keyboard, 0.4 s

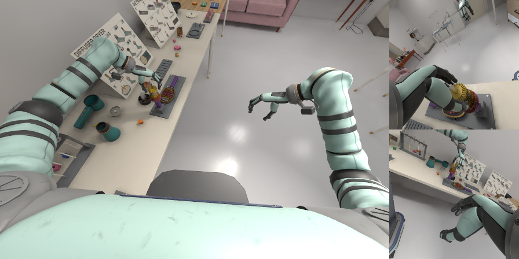R 248 427 290, -17 96 -21, -78 -1 63, 48, tips 13 9 104, 18 69 105, 3 70 105. L -197 446 446, 8 98 -16, -94 2 -34, 50, tips 13 -7 105, 18 -68 106, 3 -69 106. Base. Camera 629, 0 89 46, 100 0 0

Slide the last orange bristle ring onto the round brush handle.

L> a1 r2 w1 z7 thumb 0 1 0 index 0 -3 0 middle 0 -3 0
